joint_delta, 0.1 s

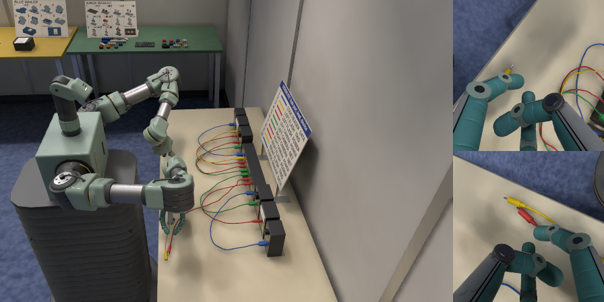R joints 102 23 -115 124 -125 125 155, 352 -210 57, -11 -57 -82, 15 80 -58, 23, tips 0 28 103, 13 8 146, -13 8 147. L joints 110 26 -116 141 -133 126 142, 341 237 93, 15 56 -82, 21 79 58, 24, tips 0 -29 102, 14 -7 146, -13 -8 147. Torso joints 297. Base. Camera 397 -1129 1127, 13 79 -60, 99 -13 4

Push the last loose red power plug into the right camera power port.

R498493489492498505498499i500500499m500500500 L500500500500500500500501t500500499i500500500m500500500 B500500500
